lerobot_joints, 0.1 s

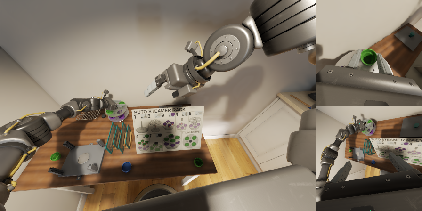R joints 123 34 -76 144 -68 6 22, 395 -79 1301, 39 50 -77, 27 -87 -42, 110. L joints 68 28 -89 53 -22 18 -117, 750 169 940, 48 -66 -57, -81 -59 0, 46. Torso joints 841. Base. Camera 129 -14 1536, 67 -12 -73, -18 -98 0
{"right_j1.pos": 123.4, "right_j2.pos": 34.4, "right_j3.pos": -76.2, "right_j4.pos": 143.8, "right_j5.pos": -67.7, "right_j6.pos": 5.9, "right_j7.pos": 22.1, "right_grip.pos": 100, "left_j1.pos": 67.6, "left_j2.pos": 27.8, "left_j3.pos": -89.4, "left_j4.pos": 53.1, "left_j5.pos": -21.8, "left_j6.pos": 18.4, "left_j7.pos": -116.8, "left_grip.pos": 42, "t1.pos": 840.7, "forward.pos": 0.0, "left.pos": 0.0, "turn_left.pos": 0.0}

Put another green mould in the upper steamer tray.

{"right_j1.pos": 123.4, "right_j2.pos": 34.4, "right_j3.pos": -76.2, "right_j4.pos": 143.8, "right_j5.pos": -67.7, "right_j6.pos": 5.9, "right_j7.pos": 22.1, "right_grip.pos": 100, "left_j1.pos": 67.5, "left_j2.pos": 27.5, "left_j3.pos": -89.5, "left_j4.pos": 52.5, "left_j5.pos": -21.8, "left_j6.pos": 18.6, "left_j7.pos": -116.9, "left_grip.pos": 55, "t1.pos": 840.7, "forward.pos": 0.0, "left.pos": 0.0, "turn_left.pos": 0.0}
